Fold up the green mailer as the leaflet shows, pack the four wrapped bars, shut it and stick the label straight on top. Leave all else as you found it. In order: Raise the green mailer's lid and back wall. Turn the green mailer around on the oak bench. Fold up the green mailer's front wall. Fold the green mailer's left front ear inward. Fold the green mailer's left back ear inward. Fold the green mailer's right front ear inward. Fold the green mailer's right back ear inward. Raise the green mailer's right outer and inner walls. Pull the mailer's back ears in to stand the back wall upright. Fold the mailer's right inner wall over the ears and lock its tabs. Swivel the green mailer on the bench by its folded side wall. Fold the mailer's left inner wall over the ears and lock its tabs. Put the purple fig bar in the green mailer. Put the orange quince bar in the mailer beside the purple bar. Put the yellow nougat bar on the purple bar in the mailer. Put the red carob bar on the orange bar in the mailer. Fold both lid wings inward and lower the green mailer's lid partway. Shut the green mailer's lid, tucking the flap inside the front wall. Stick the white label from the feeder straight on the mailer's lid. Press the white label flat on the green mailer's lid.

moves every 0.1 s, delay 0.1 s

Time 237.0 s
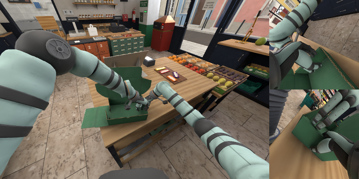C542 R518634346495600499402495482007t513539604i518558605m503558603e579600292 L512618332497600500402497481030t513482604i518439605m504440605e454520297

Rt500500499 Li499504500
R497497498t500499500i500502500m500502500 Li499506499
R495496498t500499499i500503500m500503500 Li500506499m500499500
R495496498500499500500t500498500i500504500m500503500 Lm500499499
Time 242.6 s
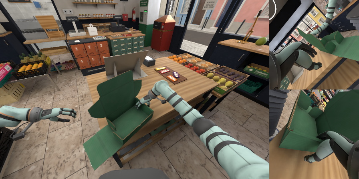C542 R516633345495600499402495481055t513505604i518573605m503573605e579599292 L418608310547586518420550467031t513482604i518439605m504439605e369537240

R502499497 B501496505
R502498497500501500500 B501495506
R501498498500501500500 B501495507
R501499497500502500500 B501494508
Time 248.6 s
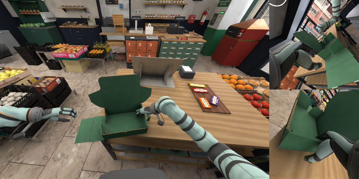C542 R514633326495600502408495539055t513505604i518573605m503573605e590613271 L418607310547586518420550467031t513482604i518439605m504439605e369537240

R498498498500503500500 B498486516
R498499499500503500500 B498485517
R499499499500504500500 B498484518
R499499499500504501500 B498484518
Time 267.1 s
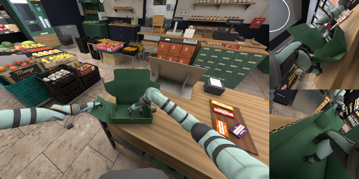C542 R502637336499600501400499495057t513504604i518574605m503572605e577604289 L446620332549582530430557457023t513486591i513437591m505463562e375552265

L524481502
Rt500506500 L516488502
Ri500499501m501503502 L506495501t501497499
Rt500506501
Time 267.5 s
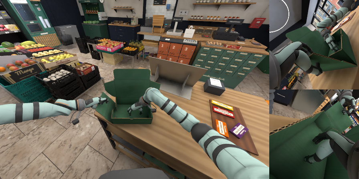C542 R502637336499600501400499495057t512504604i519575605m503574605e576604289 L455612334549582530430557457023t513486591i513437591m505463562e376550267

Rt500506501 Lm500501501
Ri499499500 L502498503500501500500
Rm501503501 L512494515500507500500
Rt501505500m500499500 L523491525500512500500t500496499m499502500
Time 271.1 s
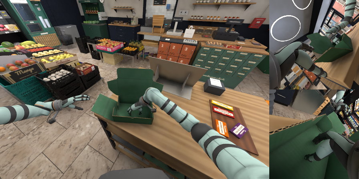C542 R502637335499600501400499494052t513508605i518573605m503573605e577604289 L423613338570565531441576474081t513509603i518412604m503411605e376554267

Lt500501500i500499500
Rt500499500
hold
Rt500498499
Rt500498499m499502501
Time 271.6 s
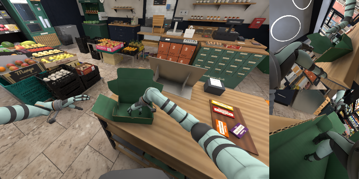C542 R502637335500600501400500494052t513508605i518573605m503573605e577604290 L423613338570565531441576474081t513511603i517410604m503410605e376554267

R502503500t500497499 L501502502501500499500t500495501i500505501m500505500
R502498499 L502509505502501497500t500490501i500510501m500511500
R508494500499506499500t500498500m500502501e505501497 L502515508502502496500t500488501i500512501m500512500
R520493502500516500500 L502516509502503495500t500488500i500511500m500512500
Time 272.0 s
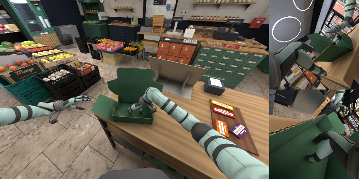C542 R502636335500600500400500495056t513505604i518573605m503574606e577603289 L423616339572562531443579476074t513504604i517418605m504418605e377557268

R524496502500518500500m501499499 L502515507502503495500t500491501i500505501m500502500
R515500499500510500500 L503515506502502496500t500499500i500501500m500501500
R505503499500503500500t500501500 L504515506502501496500t500495500i500502500m500502500
R500505500 L505514506502501496500t501484498i500510499m500507499
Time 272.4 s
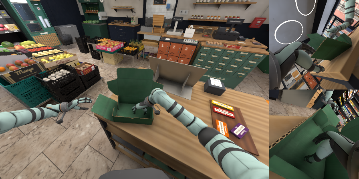C542 R509636336500600500401500515056t513505604i518573605m504574605e583605285 L423623343578555529448583481059t513495605i517425606m504423605e383569274

R500505500 L507511504502501496500t500499500i500501500m500503500
R501505499 L510506501501501496500i500499500
R501506499 L517502498501500498500
L525500497
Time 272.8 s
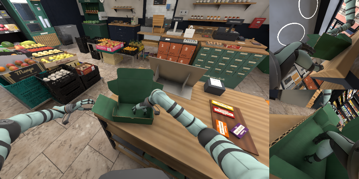C542 R509637336499600500401499515055t513505604i517573605m504573605e583606284 L427627344582550529453587483052t513492605i517428606m504427605e390578277

L529498498e499493503
L530495498e500491504
Rt500501501 L530493498500500500500e499492503
Rm499501501 L530492497e499494502
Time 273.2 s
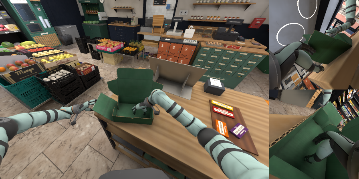C542 R509637336499600500401499515055t513505604i518573605m504573605e583606285 L440627344582550529453587483054t513494605i517427606m504427605e389575278

Rt500501501m499502501 L529492497e500495503
R502506499 L525491498500500499500e501496503
Ri501501500 L523491498501500498500e502498503
Rt501501500m500502501 L523490498501500498500
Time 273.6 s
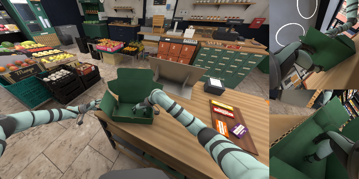C542 R509637336500600500401500515055t512505605i517573605m503572605e583606285 L450624343582549530454587483054t513494605i517427606m504427605e389573279

L521489498i501499500
Ri501501501m500503502 L517488498499501502500
Ri500501501 L515488499499500504500
L516489499498500505500
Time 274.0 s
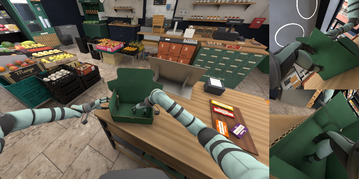C542 R509637336500600500401500515055t513505605i518573606m504573605e583606285 L460619342582549529453587483054t513494605i518428606m504427605e389570280

Ri500501500m499503501 L517490499498500506500
L518491500497500508500i500497500
L518494500496501510500i500497499
L517496500496501511500
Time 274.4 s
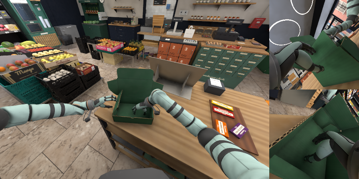C542 R509637336499600500401499515055t512505605i518573606m503573605e583606285 L466616342577557528446582481054t513494605i518429606m504427605e388564281

Ri500501499 L513498501497500510500i501497500
L507499500
hold
hold
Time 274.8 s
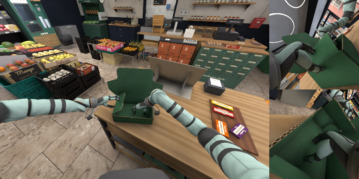C542 R509637336499600500401499515055t512506605i518574605m503573605e583606285 L470616342569567525436574477055t513494605i518425605m504427605e389559283

Ri500499500m500504501 L505501502497504508500
L509503503495509515500i500501500
L509505504495511518500
Rt502501500 L508506504496511519500i500502500
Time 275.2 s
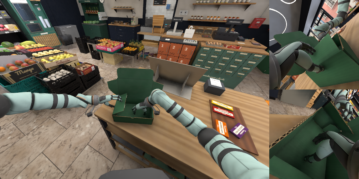C542 R509637336500600500401500515055t512505605i518573605m503573605e583606285 L472617342561577516425563480056t513494605i518425605m504427605e393554287

L506507503498510517500
L504508501499509514500
L504508500499509513500
L504508500499509513500
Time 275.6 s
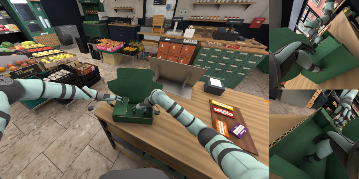C542 R509637336500600500401500515054t513506604i518573605m504573605e583606285 L473620343546589507412546490056t513495605i518426605m503427605e404545294

L503507501499508513500
Rm499504502 L503507501500508513500
Rt501500500 L504508500500508513500
L503508500499507512500e520499507
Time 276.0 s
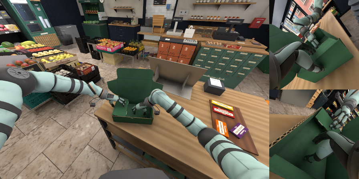C542 R509637336499600500401499515054t513506604i518573605m504573605e583606285 L474625343526596501404526503055t513495605i518427605m503426605e414540298

L502509500500504511500e514503506
L502509500500502509500e511501503
Rt502499500 L501509500500500508500e511500503
L501509500501500508500e511498502
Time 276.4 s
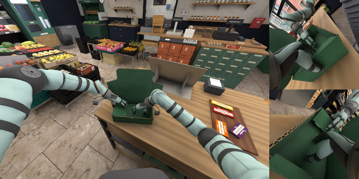C542 R509637336499600500401499514054t512506604i518573605m503573605e583606285 L475629343512599499401512508056t513495605i518426605m503426605e420540301

L501505500501500505500i500501500e507500502
L501501500m500501501
hold
hold
Rt502499500 L498500500t500493500i500506501m500503500
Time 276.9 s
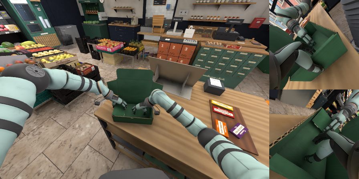C542 R509637336499600500401499514054t513506604i518573605m503573605e583606284 L475631343506600500401506508056t513495605i518427605m504427606e423540301

Rt502499501 L497501500i500505500m500503499
Rt502498501 L496501500i500505500
L496500501i500505499m500503499
L496500501500500499500t500495500i500506500m500504500
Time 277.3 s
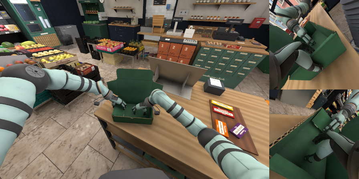C542 R509637336499600500401499514054t513506605i518573605m503573606e583606285 L474631343506600500401506508049t513491605i518429605m504428605e422540301

Rm499504501 L496500500i500507500m500505500e493506499
L496500500t500495499e493506499
L496500500t500495499i500507499m500504499e494505499
L495500500500500499500t500495499m500504499e495504499
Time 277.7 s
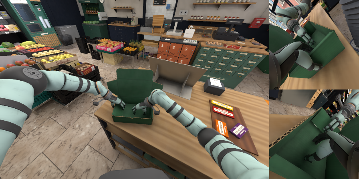C542 R509637336499600500401499514054t513506605i518573605m503573606e583606285 L472631343507600500401507508042t513487605i518432605m504431605e420541301

L496499500i499507500m500504500
Rt502497499m500504500 L496499500t500497500i499506500m500504500
Li500506500m500504500
Lt500497500i500507499m500504500
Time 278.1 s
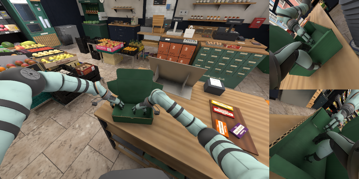C542 R509637336499600500401499514054t513506605i518573605m503573605e583606285 L471632343508600500401508508033t513481604i518436606m504435605e419542300

R500499500500500500500 L500499500t500496500i500508499m500505500
Rm499503501 Lt500494499i500508499
Rt500499500m499501501 Lt500493499i500508499m500505500
Rt499501500m500499500 Lt500491498i500508499m500504499
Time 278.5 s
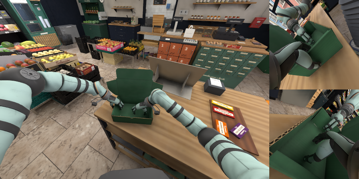C542 R509637336499600500401499514058t514504604i518573605m503576605e583606284 L470632343508600500401508508026t513479604i518441605m504440605e418542299

Lt501489497i499508498m500504499
Rm500498500 Lt501488497i499508498m500504499
R500501499 L500498498t501487497i499509498m500504499
R500505498500500499500m500498501 L499498498t501486496m500505499
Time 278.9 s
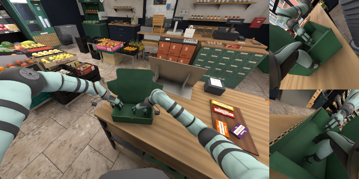C542 R509637336499600500401499515057t513504604i518573605m503575605e583606284 L471632343508600500401508508022t513477604i517443605m504442605e418542299

R500506498m500498501 L498498498t502485496i500511497m500505499
R501506498t499502500m500498501 L497499498t502484495i500512497m500506499
Rt499502501m500498501 L497499499499500499500t502483494i500513496m500507498
Rm500497501 L496499500
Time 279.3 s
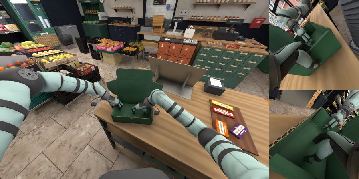C542 R509637336499600501401499515057t513504604i518573605m503575605e583606284 L470632343508600500401508508020t513476604i517443605m503443605e418542300

Rt500502501 L496499500t502482494i500515495m500508497
R501507499m501496501 L496499500
Lt502481494i499517495m501509497
Rm501495501 Lt502481493i499518494m501510497
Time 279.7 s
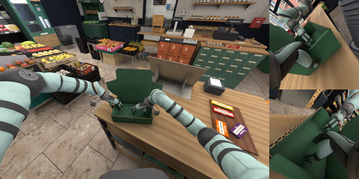C542 R508637336500600501401499515056t513505605i518573605m503575605e582606285 L469632343509600499401509508019t513474603i518443605m503442605e417543300

Lt503480492
Rm501494501 Lt503479491i500520493m500511496
Rt499502500 Lt503478491
L497498500i499521492m500512495
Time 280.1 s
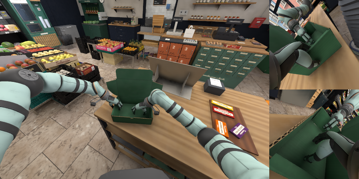C542 R508637336499600501401499515056t513505605i518573605m503575605e582606285 L469632343509600499401509508019t513473603i518442606m504442606e417543300

Rm500494501 L498497499t503477490i498522492
Rt499503500m500493501 L498497499
L498496500t503475489i499522492m500512496
L499495500t504473487i499522491m501512496
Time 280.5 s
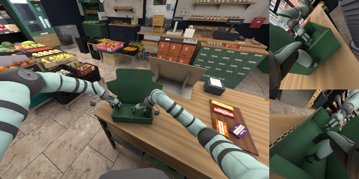C542 R509637336499600501401499515057t513504605i518573605m503574605e583606284 L469632343509600499401509508013t513472603i518446605m503446604e417542299

Rt499504500 L500494500t504472486
Rt499505500 Lt503472486i498518492m500509497
L501495499
Rt500506500
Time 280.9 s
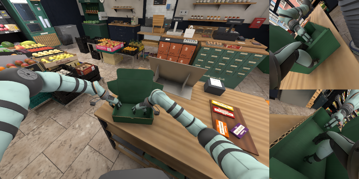C542 R509637336499600501401499515056t513503604i518573605m503572605e583606284 L469631343509600499401509508004t514468602i518452604m504451603e417542299

Lt504473486i498519491m501510496
Rt500506500
hold
Rt500507500m501496501
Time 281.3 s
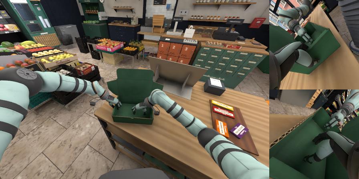C542 R509637336499600501401499515056t513504604i518573605m503572605e583606284 L469631343509600499401509508003t513468603i516452604m504452604e417542299

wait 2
R501485498t500508500i500494500m500493500 L501498500
R498463498t500512500i500488500m500489500 L501499500
R493453499t500506500i500494500m500499499 L500501499
R486456496499499499500t501517498i499488499m500496499 L499501498
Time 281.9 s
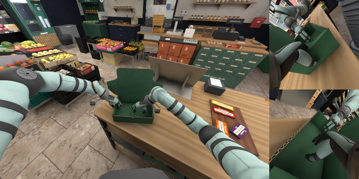C542 R508629336500600501401500515042t513512604i518568605m504566605e584602287 L469631343509600499401509508003t513468603i515452604m504452604e417542299

R472467493499498498500t500501500i500498500m500497500e480484520 L499500498
R460478491500498498500t500504500i500496500m500497500 Lt504472485i501519491m500510495
R453484490500497498500t501512497i500491498m500493499
R452486490500497498500t500499500i500500501m499500500
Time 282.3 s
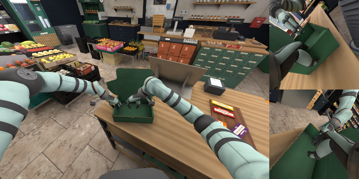C542 R497615333502600500401502513029t513520604i518560605m504563605e577595295 L469631343509600499401509508003t513468603i516452604m504452604e417542299

R455489490500497498500t500495501i500503501m500499501
R461494490500497499500t499491502 L500500498
R474504494
R488511498
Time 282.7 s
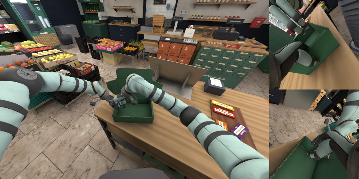C542 R477611329506600499400506508029t513519604i518560606m504561605e561589301 L469631343509600499401509508003t513467603i518452605m503452604e417542299

R497509499
Lt503473486m501511495
hold
hold
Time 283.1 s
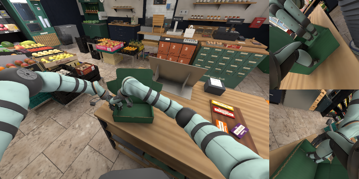C542 R474615329506600500400506508030t513518605i518561606m504561606e558591300 L469631343509600499401509508003t513468603i518452605m503452604e417542299

R502499499500498500500 Lt502479491i499515494m501509496
R503500500500497500500 Lt501484494i499512496m501507497
R502501500 Lt500488496i500509497m501506497
R501503499500499500500 Lt500490496i500508497m501505497
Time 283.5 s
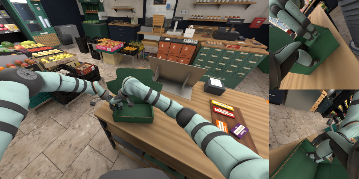C542 R475615329505600500400505505030t513518605i518561606m504561606e558591300 L469631343509600499401509508004t513468603i517452605m503452604e417542299

R501506499 Lt500492497i500506498
R501507499 Lt500493498i500505498m500504498
R500506499e497507496 Lt500494498
R500507499m500502500 Lt500495499i500504499m500503499
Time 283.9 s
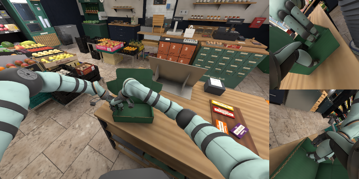C542 R475617329505600500400505504029t513518605i518559605m504559605e558592300 L469631343509600499401509508005t513469604i517452605m503452604e417542299

R501509500 Li500503499
R501510500i500504500
R501510500m499504502
Ri500506501m499505503
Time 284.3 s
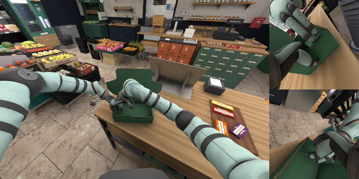C542 R474618330504600500400504504027t513518605i517557604m504558603e558594299 L469632343509600499401509508006t513470604i518451605m503451604e417542300

Ri501508502m499506504
R501508500m499507504
R501508500i501509501m499507504 Lt500495498i500503499
R501505500i501509501m499507504
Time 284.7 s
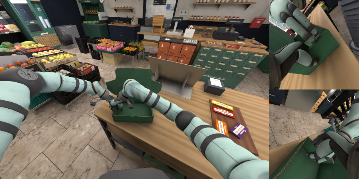C542 R474618330503600500400503504028t513518605i517558605m504559603e558594299 L469632343509600499401509508006t512470604i518451605m503452604e417542300

R501500500i501509501m499508505 Lm500502499
R500494500i501508501
R503487500
R515478500500502500500m500503501
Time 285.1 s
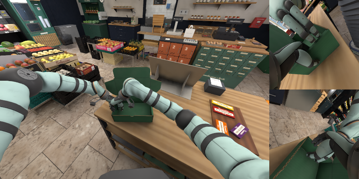C542 R475616329505600500400505504035t513518605i518566606m503565608e558593299 L469632343509600499401509508006t513470604i518451605m503452604e417542299

R530473500500503501500i499497499m501497498
R546478502500506502500i499495499m501495497
R558486505500508502500i499495500e548501490
R562490506500509502500i500497500e549503485
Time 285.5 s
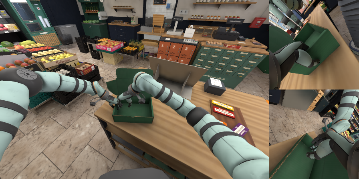C542 R490607331502600500401502511033t512518605i518563605m504563606e570589300 L469632342509600499401509508006t513470603i518451605m503451604e417542299

R557491505499509502500e545500484
R535494503499506501500
R512497501
hold
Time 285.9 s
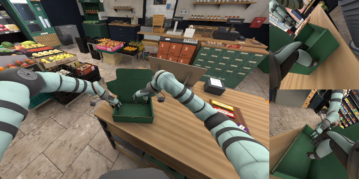C542 R509605333499600500402499522031t512517605i518561605m504562605e587590294 L469632343509600499401509508006t513470603i518451605m503451604e417542299

hold
Lt501496499m501503499
hold
R500499498
L499499498
R499499499
